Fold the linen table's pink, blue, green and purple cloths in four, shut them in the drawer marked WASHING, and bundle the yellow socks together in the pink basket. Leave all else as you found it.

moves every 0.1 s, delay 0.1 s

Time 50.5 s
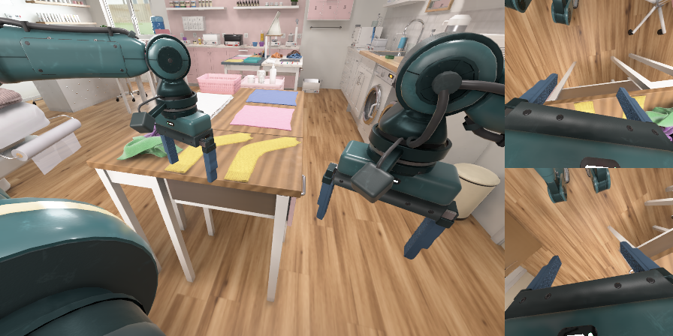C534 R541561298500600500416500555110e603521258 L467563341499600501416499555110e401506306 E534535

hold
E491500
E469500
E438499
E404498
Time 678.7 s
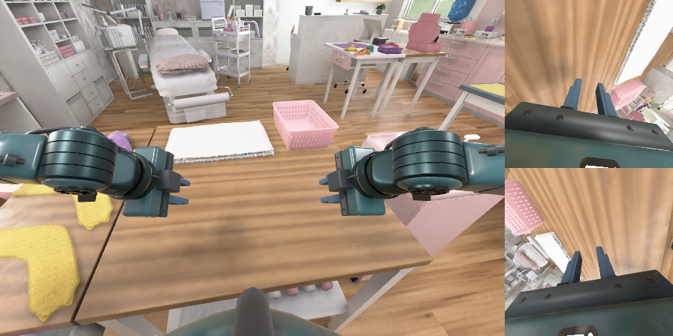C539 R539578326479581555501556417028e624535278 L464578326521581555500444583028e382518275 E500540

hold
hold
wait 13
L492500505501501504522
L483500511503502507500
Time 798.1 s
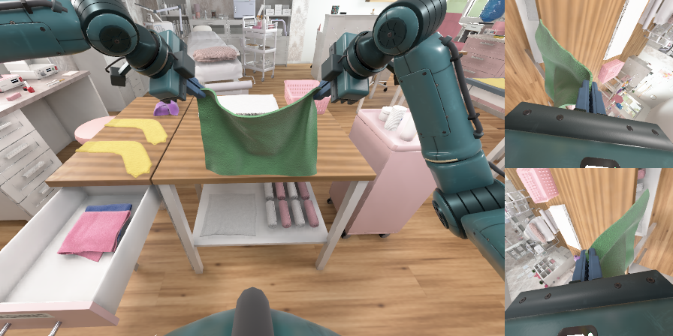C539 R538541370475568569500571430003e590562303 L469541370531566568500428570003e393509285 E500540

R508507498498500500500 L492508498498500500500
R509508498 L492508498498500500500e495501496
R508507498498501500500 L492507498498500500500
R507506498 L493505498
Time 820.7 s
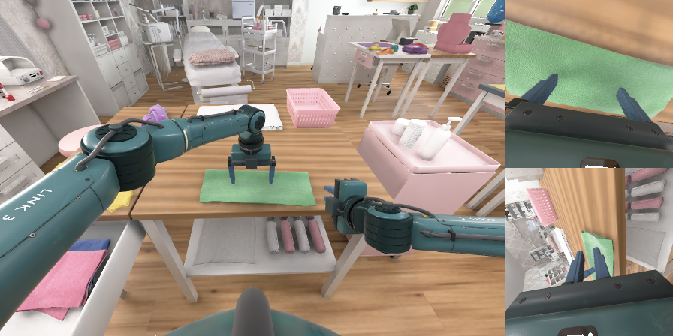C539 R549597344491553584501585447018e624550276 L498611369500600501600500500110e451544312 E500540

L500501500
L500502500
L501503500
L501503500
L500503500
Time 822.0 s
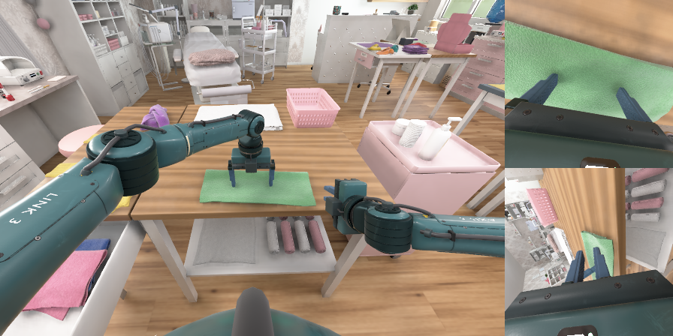C539 R550597344491553584501585447018e624550276 L499615369500600500600500500110e452546311 E500540

L500503500
L500504500
L500504500
L500504500
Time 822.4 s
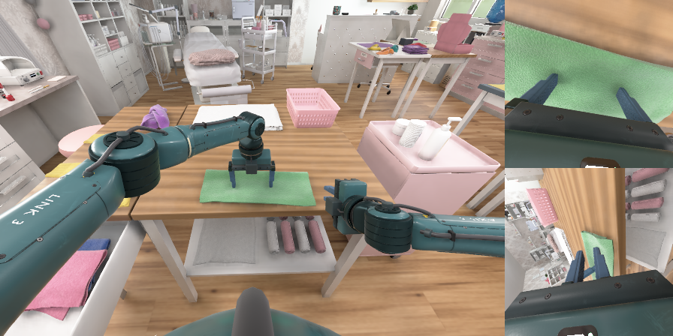C539 R550597344491553584501585447018e624550276 L499615369500600500600500500110e453547311 E500540

L500500500
hold
hold
hold
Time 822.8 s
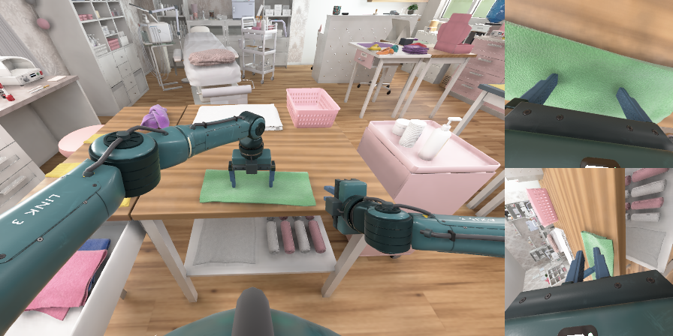C539 R549597344491553584501585447018e624550276 L499615369500600500600500500110e453547311 E500540

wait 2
L499501500500498500500
L498501501500494500500
L497501503499491499500
L497501504499489499500
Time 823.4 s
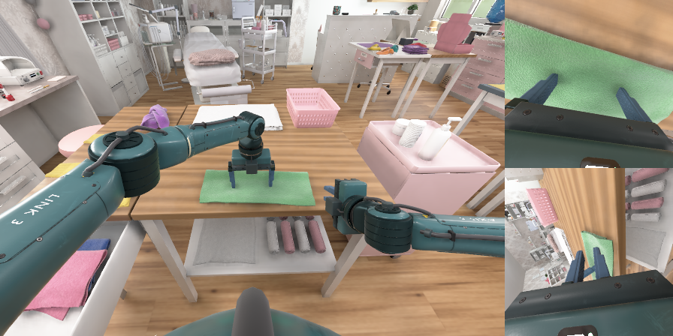C539 R549597344491553584501585447018e624550276 L498615370500600500600500507110e453547311 E500540

L497501503500488500500
L497501503500488500500
L496501504500488500500
L497501504500488500500
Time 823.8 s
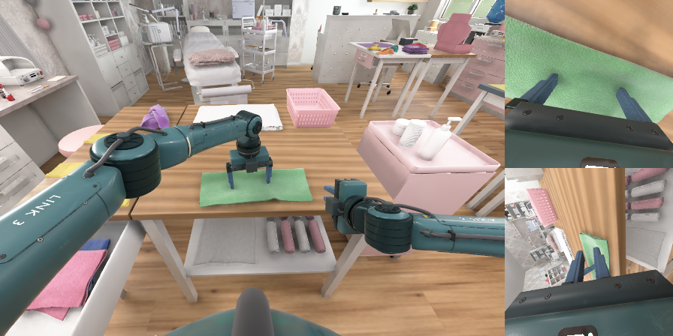C539 R549597344491553584501585447018e624550276 L497615371500600500597500524110e453547311 E500540

L497501503500487500500
L497501503499487500500
L497501503499488500500
L497501503500488499500
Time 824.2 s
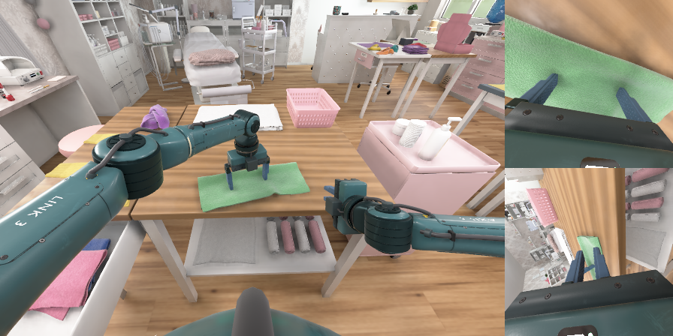C539 R549597344491553584501585447018e624550276 L495615372500600500591500541110e454548311 E500540

L496501503500488499500
L496501503500487500500
L497502503500487500500
L497502502500488500500
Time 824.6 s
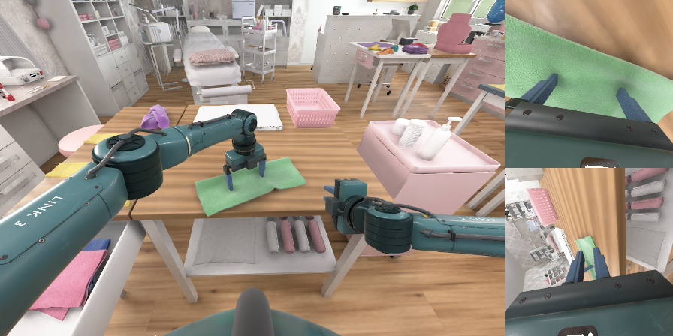C539 R549597344491553584501585447018e624550276 L494615373500600500582500557110e454548311 E500540

L497501502499488500500
L497501502499488500500
L497502502500487500500
L497501502500487500500
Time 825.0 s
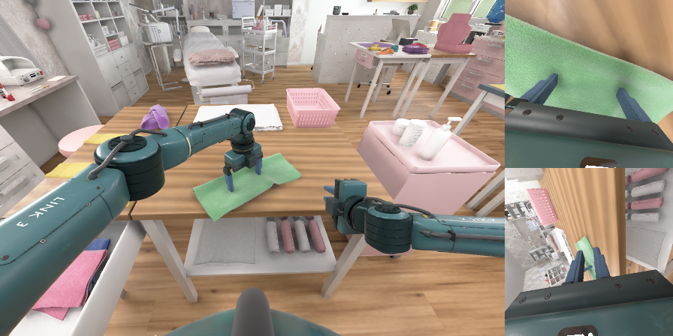C539 R549597344491553584501585447018e624550276 L492615374500600500571500571110e454548311 E500540

L497501502500488500500
L497502502500488500500
L496501502500488500500e499497501
L496501502499488500500
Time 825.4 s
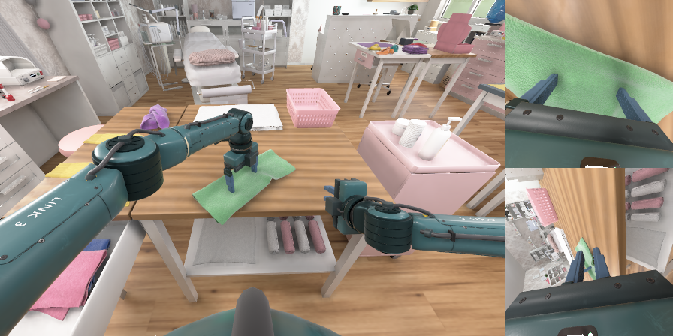C539 R550597344491553584501585447018e624550276 L491615375500600500557500582110e453548311 E500540

L497501502499487500500
L498502501500487500500
L497501501500488500500
L496501502500488500500
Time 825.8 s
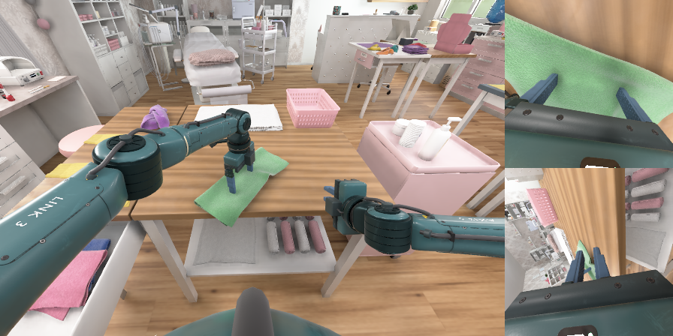C539 R550597344491553584501585447018e624550276 L490616376501600500542500591110e453548311 E500540

L496501502500488500500
L496501502500488500500
L496501502499488501500
L496502501499487501500
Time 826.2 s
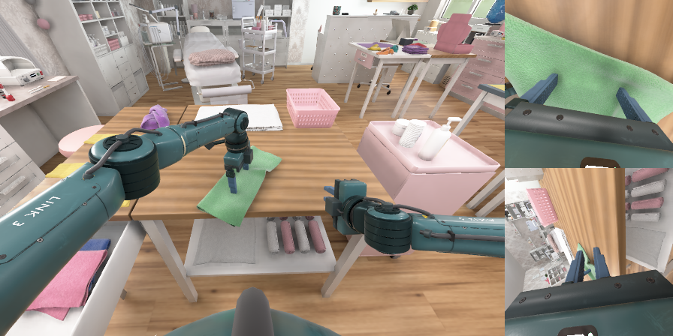C539 R550597344491553584501585447018e624550276 L488615376500600500525500597110e453548311 E500540

L497502501500487500500
L496501501500488500500
L496501501499488500500
L496501501499488500500
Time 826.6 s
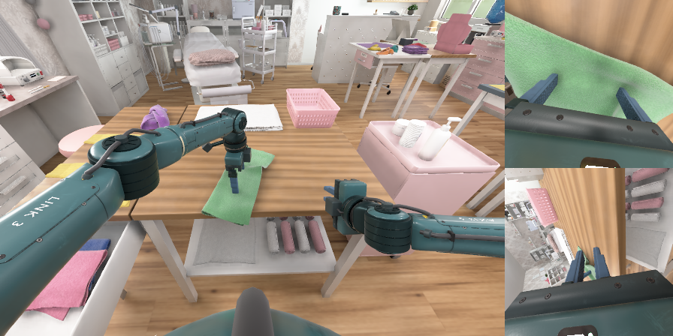C539 R549597344491553584501585447018e624550276 L487615377501600500507500600110e452548311 E500540

L497502500500490500500
L497502500500493501500
hold
hold
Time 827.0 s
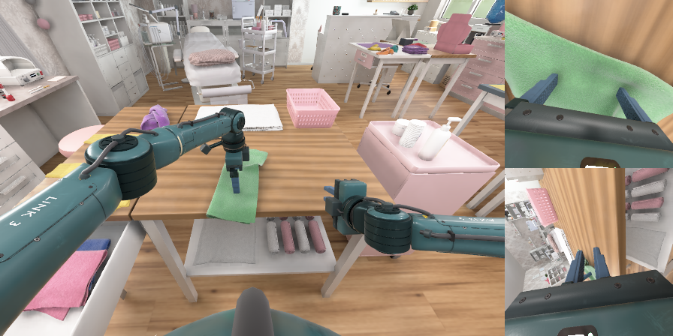C539 R549597344491553584501585447018e624550276 L486616377500600500497500600110e451548311 E500540

hold
L500501500499498500500
L501501500499496500500
L502502500500495500500
L502502500500494500500
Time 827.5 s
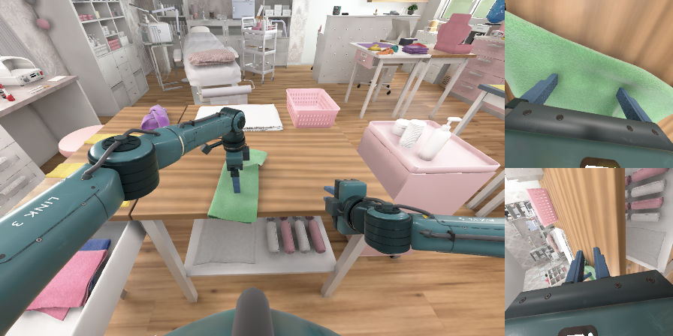C539 R549597344491553584501585447018e624550276 L486615377500600500493500600110e452548311 E500540

L502502500499493500500
L503502499499493500500
L503502499499494500500
L503502499499494500500
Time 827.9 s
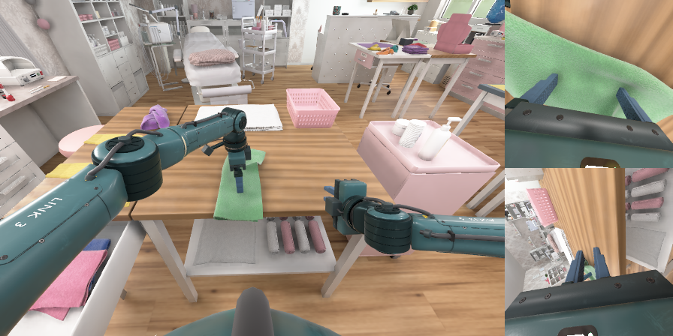C539 R549597344491553584501585447018e624550276 L487616377500600500484500599110e453549311 E500540

L502502499499495501500
L501502499499496501500
hold
hold
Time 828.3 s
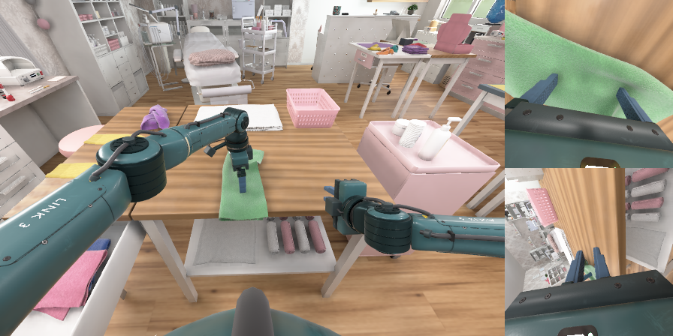C539 R549597344491553584501585447018e624550276 L488616377500600500477500597110e455549311 E500540

hold
hold
R492500503500499500537 L500497499500501499490
R482499507500498501500 L500492498500502499490
R472499511500497501500 L499486498499503500490e492488502
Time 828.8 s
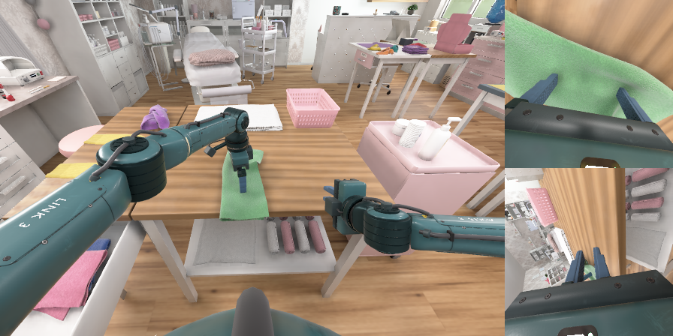C539 R547597345490553584501585447024e622550279 L488615377500600500478500598102e452548311 E500540

R468499513500497501500e479505527 L499482498500504500460e490485502
R469499514500498501500 L497481498505504500460
R472498514500498501500 L496484496510503499467
R476500513 L496487495513503499500
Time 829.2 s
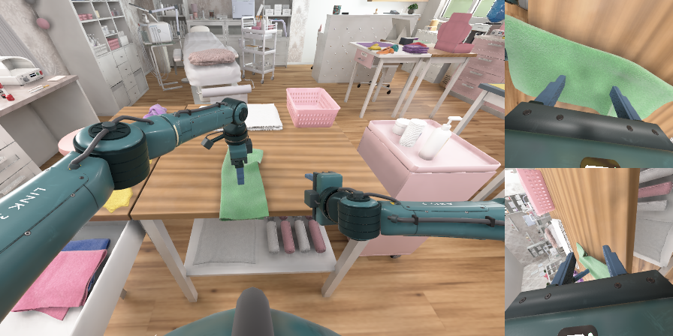C539 R534596350486553584502585447055e613552289 L487608376500600505483495598074e442541312 E500540

R480498513500499501500 L497488495515503499500
R482498513 L496488495515503499500
R483499512 L496489495515503499500
R484499512 L495491495516504499500
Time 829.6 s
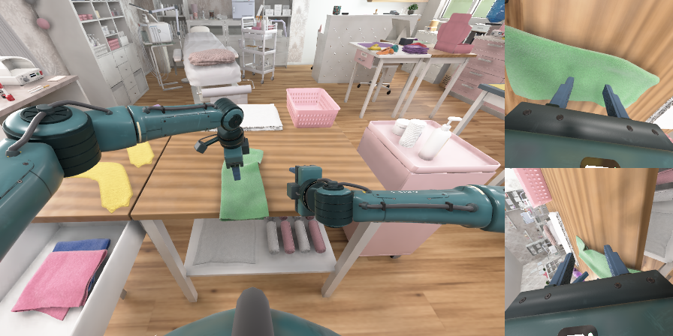C539 R526596355484553583502585447055e606553295 L486602374502596526488474596055e428534310 E500540

R485499511500499500500 L494492494516504499500e476485493
R486499511 L493492494515503499500e477487492
R487499510 L493492493515503499500
R488499510500499501500 L493494493516503499500
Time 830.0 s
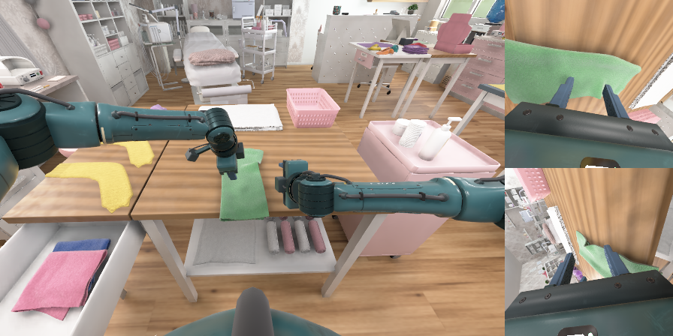C539 R519596360484553583502585447055e600554299 L483599371505588548492452588055e417530307 E500540

R490499509 L492495493516503499500
R492499508 L492495494516503499500
R493500507 L490496494516503500500
R494500506e495497504 L490497493515503500500
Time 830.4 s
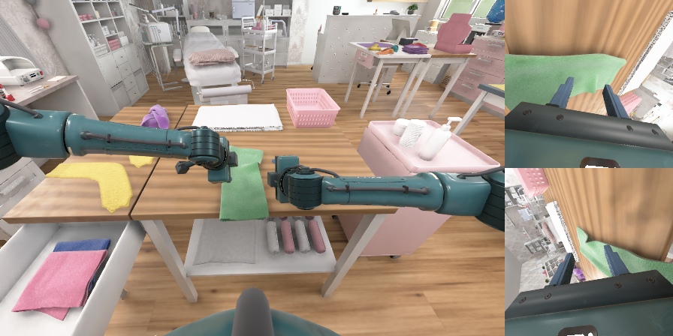C539 R515595364483553583502585447055e597554301 L480597368509574567496433574055e409531303 E500540

R497500506e497497503 L490498492515503499500
R498500504500499501500e499498501 L492499494513502499500
R499500502 L495499496509501499500
R500500501 L498500498
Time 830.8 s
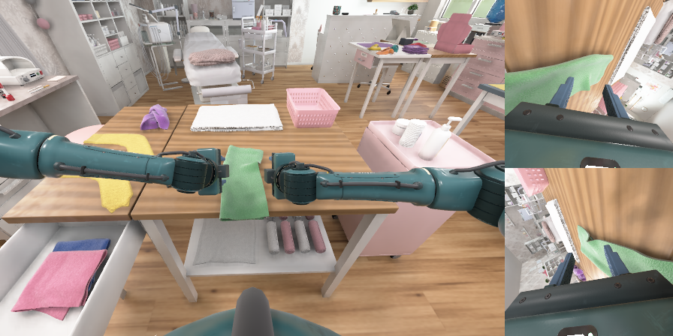C539 R513595366481553583502585447055e596553302 L476596365513559580497420559055e403535300 E500540

hold
hold
hold
B499500500
B492501501
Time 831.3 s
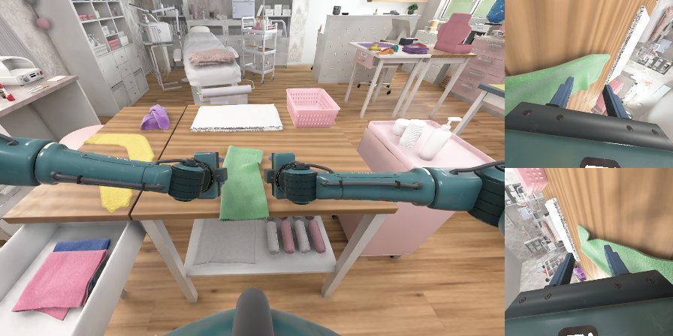C539 R513595366481553583502585447055e596553302 L476596365513557581497419558055e403536300 E500540

B478502502
B462504503
B450505504
B444506504
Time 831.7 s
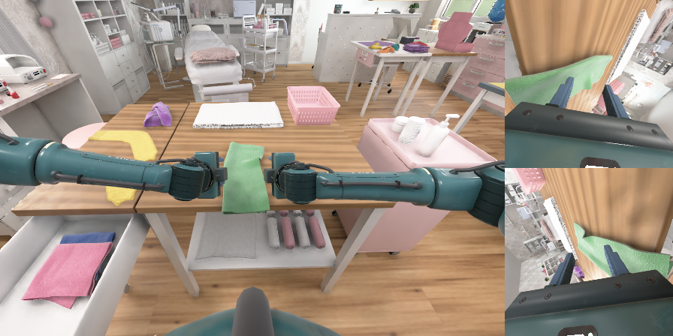C539 R513596366481553583502585447055e595553299 L476596365513557581497419558055e402536297 E500540

B442506504
B447506504
B456505504
B469503503
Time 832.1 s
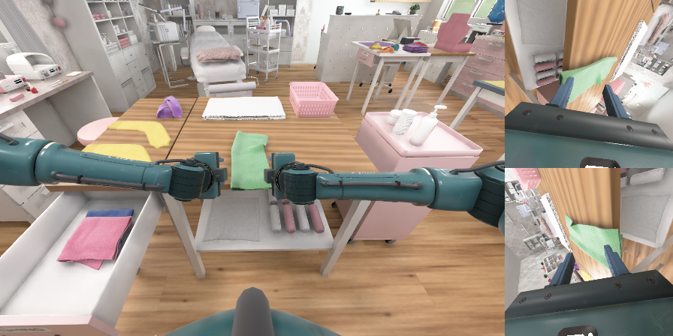C539 R513595366481552583502585447055e595553301 L476596365513557581497418558055e402536298 E500540

B485501501
L500501502
hold
hold
